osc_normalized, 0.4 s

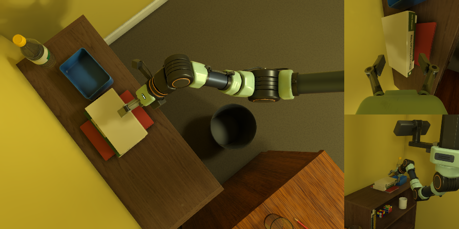R 588 -404 109, 69 -13 -71, -72 0 -70, 81. Base. Camera 569 -234 1058, -7 -8 -99, -78 63 1

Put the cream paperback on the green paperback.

[-0.285, 0.053, 0.229, 0.003, 0.005, -0.003, -1.00, 0.000, 0.000, 0.000]
